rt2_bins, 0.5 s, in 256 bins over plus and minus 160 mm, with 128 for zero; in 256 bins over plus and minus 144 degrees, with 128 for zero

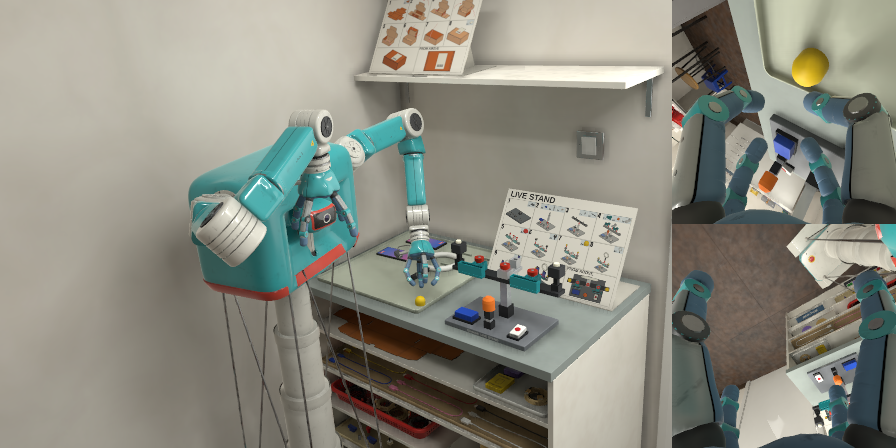R 284 -209 487, 0 0 -100, 0 100 0, 126, tips 0 -73 123, 72 0 123, 0 72 123, -72 0 123. L 200 390 78, 29 -55 -78, -51 60 -61, 46, tips 0 30 123, 29 0 124, 0 -30 123, -30 0 123. Base. Camera 1040 -1264 961, -53 78 -34, 84 53 -11

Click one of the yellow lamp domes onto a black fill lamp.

0 128 128 128 128 128 128 0 128 128 128 128 128 128 128 128 128 128 128 128 121 126 111 150 140 125 161 128 128 128 128 128 128 128 128 128 128 128 128 128 128 128
